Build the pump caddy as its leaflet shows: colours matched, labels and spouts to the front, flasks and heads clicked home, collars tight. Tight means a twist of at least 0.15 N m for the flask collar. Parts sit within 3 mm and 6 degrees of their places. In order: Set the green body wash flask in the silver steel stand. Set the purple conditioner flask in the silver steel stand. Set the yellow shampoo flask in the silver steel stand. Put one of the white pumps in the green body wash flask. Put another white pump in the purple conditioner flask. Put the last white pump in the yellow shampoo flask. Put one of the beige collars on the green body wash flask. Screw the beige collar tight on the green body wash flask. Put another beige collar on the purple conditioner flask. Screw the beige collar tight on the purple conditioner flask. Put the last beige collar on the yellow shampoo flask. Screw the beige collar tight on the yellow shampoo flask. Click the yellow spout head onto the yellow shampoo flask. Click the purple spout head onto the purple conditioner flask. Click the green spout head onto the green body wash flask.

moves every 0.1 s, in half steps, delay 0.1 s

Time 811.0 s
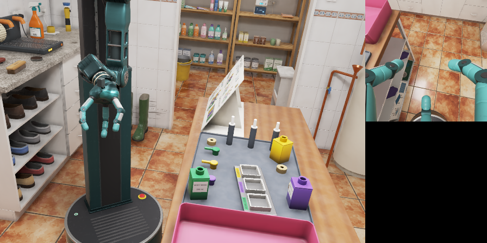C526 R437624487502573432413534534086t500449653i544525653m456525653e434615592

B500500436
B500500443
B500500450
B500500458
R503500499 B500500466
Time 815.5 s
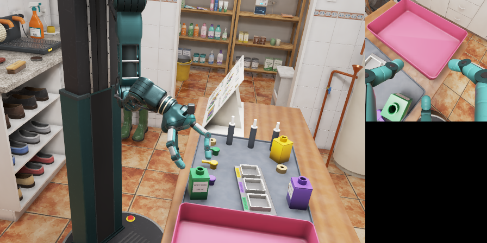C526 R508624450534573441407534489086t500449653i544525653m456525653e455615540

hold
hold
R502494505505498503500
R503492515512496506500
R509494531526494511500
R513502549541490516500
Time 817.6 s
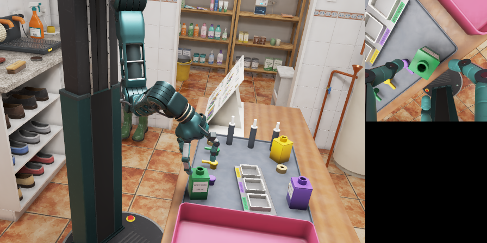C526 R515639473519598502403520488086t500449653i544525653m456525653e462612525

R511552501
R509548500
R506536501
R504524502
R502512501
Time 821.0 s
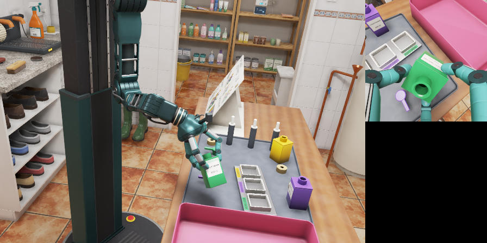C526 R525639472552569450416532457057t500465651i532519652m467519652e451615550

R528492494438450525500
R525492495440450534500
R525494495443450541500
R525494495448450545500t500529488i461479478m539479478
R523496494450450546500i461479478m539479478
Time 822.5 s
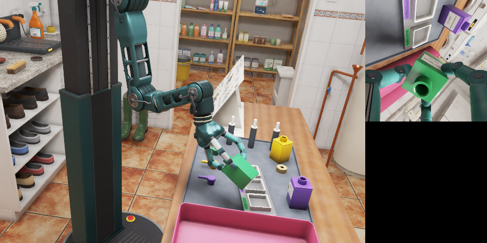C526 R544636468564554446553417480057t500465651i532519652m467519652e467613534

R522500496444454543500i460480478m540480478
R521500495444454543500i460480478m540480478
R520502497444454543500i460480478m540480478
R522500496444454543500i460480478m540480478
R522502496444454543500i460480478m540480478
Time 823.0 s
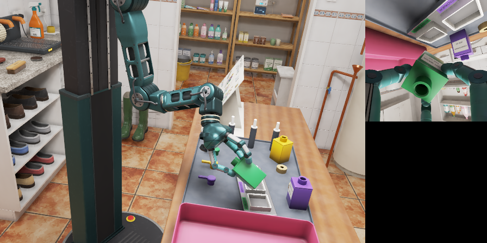C526 R549636466565554447576450542057t500465651i532519652m468519652e469613536

R522502496444454543500i460480478m540480478
R522504496446454544500i460480478m540480478
R523502494450454546500i460480478m540480478
R526502493458454552500i460480478m540480478
R528502494466454559500i460480478m540480478
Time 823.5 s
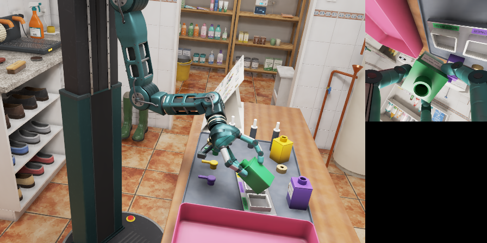C526 R556637465565557449556509582057t500465651i532519652m468519652e469613538

R530502493477458562500i460480478m540480478
R529504492492462568500i460480478m540480478
R532504489509472570500i460480478m540480478
R532506489525486571500i460481478m540480478
R530506493532498565500i460481478m540480478
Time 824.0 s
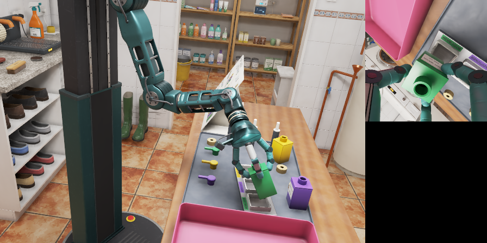C526 R563639463538585463512536593057t500465651i532519652m467519652e482609531

R524506497530502556500i460481478m540481478
R514508498521504542500i460481478m540481478
R507506499513502527500i459481478m540481478
R500504500507502513500i459481478m541481478
Ri459481478m541481478
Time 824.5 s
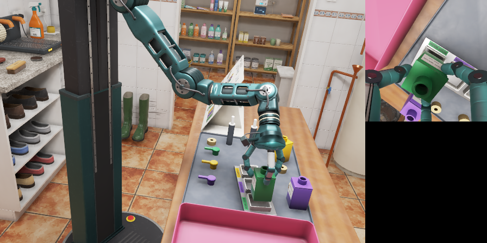C526 R566641463501598481502519598057t500465651i532519652m467519651e506592520

R498500499500500500500i459481478m541481478
Ri459481478m541481478
Ri459481478m541481478
R501504498i459481478m541481478
R502510496503500499500i459481478m541481478
R500514496504500500500i459481478m541481478
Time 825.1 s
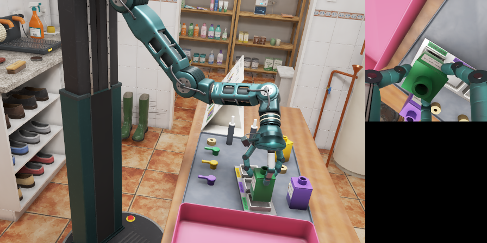C526 R566642463500598482502518598057t500465651i532519652m467519652e507591519

R500514496t500529489i459481478m541481478
R501516498i459481478m541481478
R502518501i459481478m541481478
R502518501i459481478m541481478
R500518500i459481478m541481478
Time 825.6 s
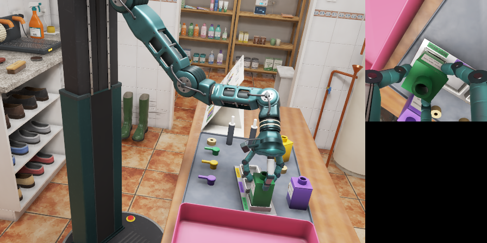C526 R566646462500599484502516599057t500465651i532519652m468519652e508590518

R500518500i459481477m541481477
R500518500i459481477m541481477
R500516500i459481478m541481478
R500520500t500528489i459481478m541481478
R500524500i459481478m541481478
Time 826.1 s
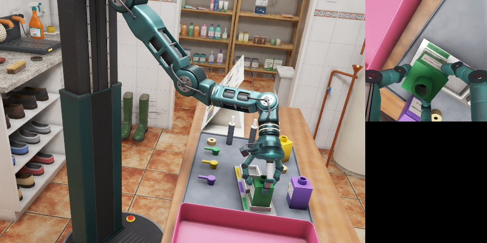C526 R566649462500599483502517599057t500465651i532519651m468519651e508589518

R500528500i459481478m541481478
R500530500t500530487i462478479m538478479
hold
hold
R500520500t500523492i470483487m530483487
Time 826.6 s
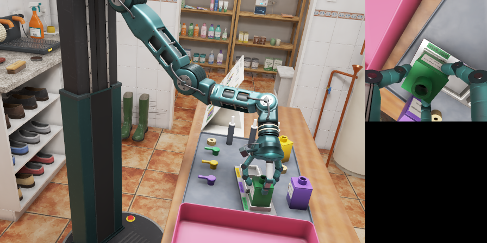C526 R566649462501598483502517598057t500465651i532519651m468519651e509589518

R500512500t500508498i489494497m511494497
R500506500t500499500i500500501m500500501
R500500500t500499500i501500500m499500500
R500498500t500498500m499501500
Rt500498500i501500500m499501500
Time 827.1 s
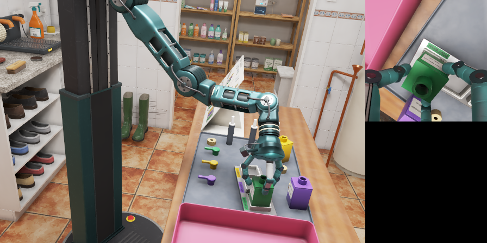C526 R566649462500599484502516599061t500463651i535520652m466520652e508590518

R499500502t500496500i502501500m497502500
Rt500497500i502501500
R499498502i502501500m498501500
R501488503t500498500
R500474504t500498500
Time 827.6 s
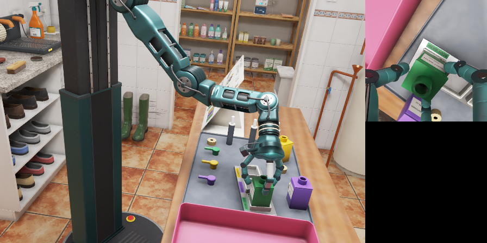C526 R566649462500599484502516599068t500459651i537521652m463521652e508590518

R501452507498498495500t500497501i501501501
R504438511496496487500m499501501
R510438512486490466500
R514446512477486448500
R520454513467480436500
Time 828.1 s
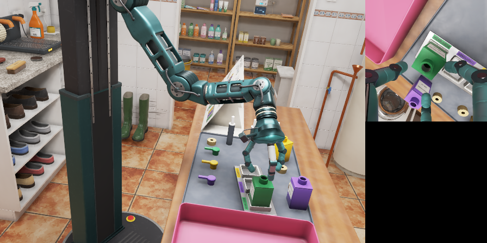C526 R568636464517596477501523597072t500456652i538522653m462522653e502595521

R532458512462476434500
R549460514465472449500
R567458514475470474500
R574462509495470509500
R572470505517470538500
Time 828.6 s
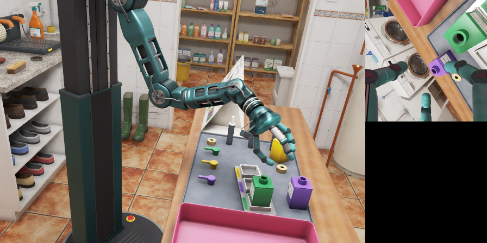C526 R581623467558573465493548588072t500456652i538522653m462522653e487606530

R561474504530474547500
R549480505535478542500
R532484503526484529500
R521486502516490517500
R510492503
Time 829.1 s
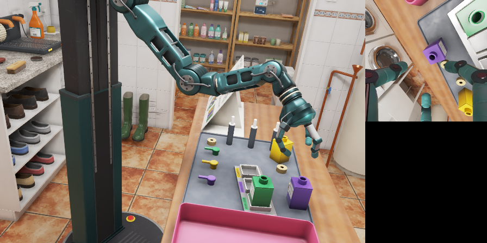C526 R594619469534594494464520591072t500456652i538522653m462522653e509588517

R504496502504500502500
hold
hold
hold
R500508500e499510502
R500522500e500524500
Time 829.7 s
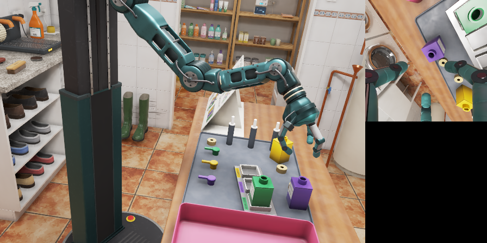C526 R594618469532595496463516591072t500456652i538522653m462522653e512584516

R500540500e499540502
R500552500e497548501
R500556500e497548501
R500548500e499546502
R500544500e500546500
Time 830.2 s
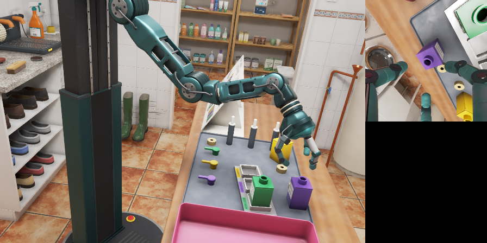C526 R594630469532595496463516591072t500456652i538522653m462522653e512594516

R500542500e500546500
R500534500e503544499
R500518500
hold
hold
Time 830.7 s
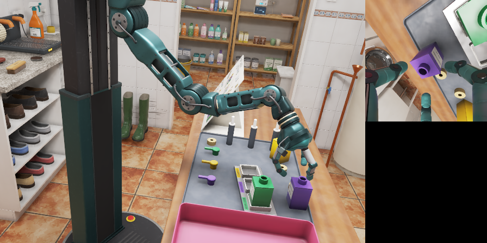C526 R594638469532595496463517591072t500456652i538522653m462522653e512604516

hold
hold
R504514500t500498500i501501500m499501500
R510526498500498500500t500493500i506504500m494504500
R514538498500496500500
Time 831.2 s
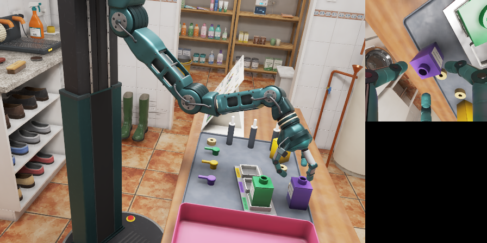C526 R595640469532595496463516591073t500455652i539522653m461522653e512604516

R517546497
R517550497
R516546499
R512536499
R509524500
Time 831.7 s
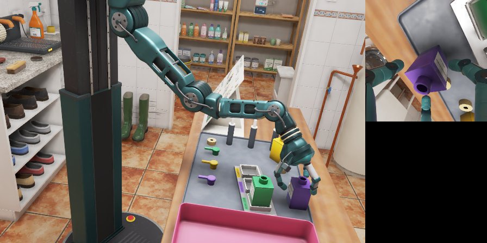C526 R599651469532595497461516591086t500449652i544525653m456526653e514602515

R504512500
hold
hold
Rt500503500i498499500m502499500
Rt500505500i496498500m504498500
Rt500505500
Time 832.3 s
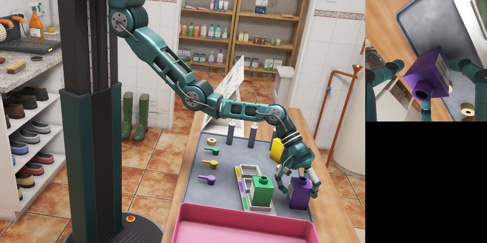C526 R600653469532595497461516591084t500450652i544525653m456525653e515600515

Rt500505500i496497500m504497500
Rt500505500i496497500m505497500
Rt500505500i496497500
Rt500505500i495497500m505497500
Rt500505500i495497500m505497500
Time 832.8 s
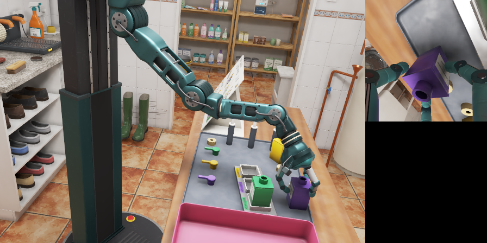C526 R600653469532595497461516591069t500458652i538522653m463522653e515601515

Rt500505500i495497500m505497500
Rt500499500i499500500m502499500
Rt500512497i484491495m516491495
Rt500524491i470482486m531482486
Rt500534486i460477477m540477477
R500490500i462478478
R498476499i463479480
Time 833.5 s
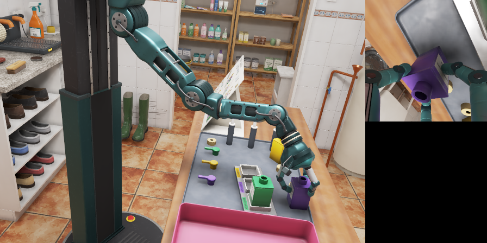C526 R600653469532595497461516591058t500463652i532518652m467519652e515601515

R498452499
R496432500500498500500
R488408505
R475396510
R454400519500498500500
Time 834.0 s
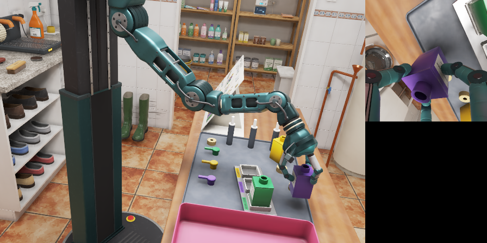C526 R599640469533594497461517590058t500463652i532518652m467519652e515601515

R432418528500496500500
R409458537502494501500
R399500540501494503500
R404542539501494503500
R418568533
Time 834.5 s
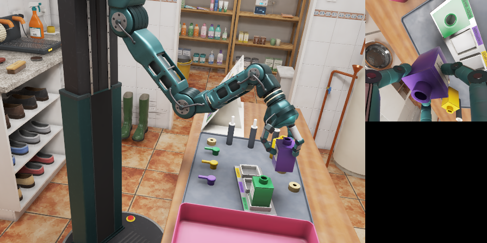C526 R581624476533594497458517589058t500463652i532518652m467519652e506611518

R441578524502498501500
R466572514502498501500
R484554505m538477478
R494536504m538476478
R499516502m538476478
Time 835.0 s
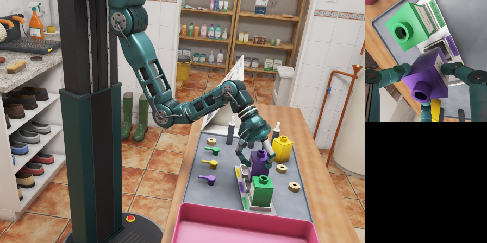C526 R567641482533594499456517588058t500463652i532518652m467519652e491623525

R499506502m538476478
Rm538476478
Rm538476478
Rm538476478
R500504500499500502500m538476478
R500508500m538476478
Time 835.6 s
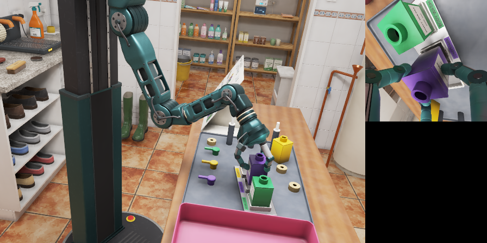C526 R567643482532595499455516588058t500463652i532518652m467519652e490624526

R500512500499500502500m537476478
R500514500m537476478
R500516500499502502500i464478480m537476478
R500518500i464478480m537476478
R500518500500500500500i464478480m537476478
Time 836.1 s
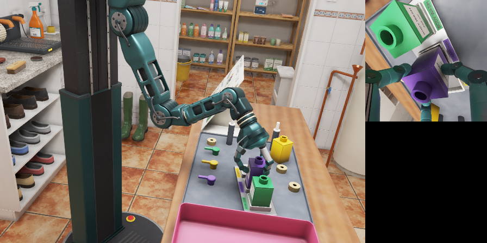C526 R567647482531595498456516588058t500463652i532518652m467519652e489624526

R500518500i464478480m537475478
R498518499i464478480m537475478
R498518499i464478480m537475478
R499518502i464478480m537475478
R500522500i464478480m537475478
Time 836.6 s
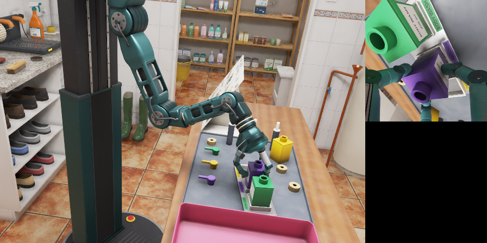C526 R567650482532595498456517588058t500463652i532518651m467519652e488625527

R500526500i464478480m537475478
R500528500i465478481m537475479
Ri463479480
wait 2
R500518500t500517495i480488493m521488492
R500510500t500499500i499500500m501500500
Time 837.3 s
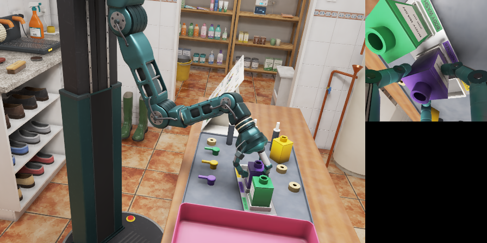C526 R567650482533595497456518588058t500463652i531518651m467519652e487625527

R500504500i501500500m499500500
R502498501t500499500i501501500m499500500
R502496501t500499500i502501500m499500500
Rt500498500i502501500m499501500
Rt500496500i503502500m497502500
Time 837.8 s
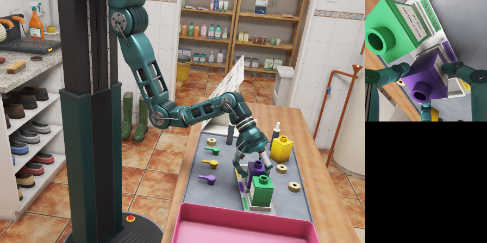C526 R567650482531595498456516588063t500460652i534519651m465520652e488625527

hold
R500498500t500498500
R496488500i502501500
R491472500i502501501
R483448503498500499500
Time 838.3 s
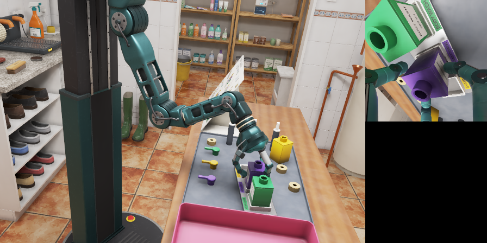C526 R567649482531595498456516588069t500456652i536521651m462522652e488625527

R481426511496504494500t500499501
R494414535487512478500
R512414564479520462500
R536436592482524448500
R557462608492524444500
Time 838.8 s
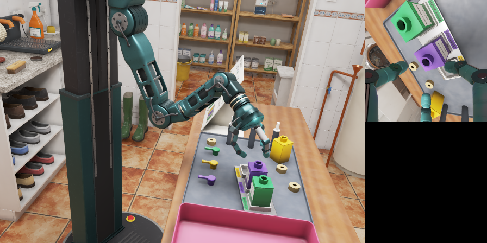C526 R565631488544589487466530589072t500455653i538522652m462522652e487627531

R572488610513522457500
R581502606529518479500
R586516600541516507500
R583522596547514535500
R573524582542512550500
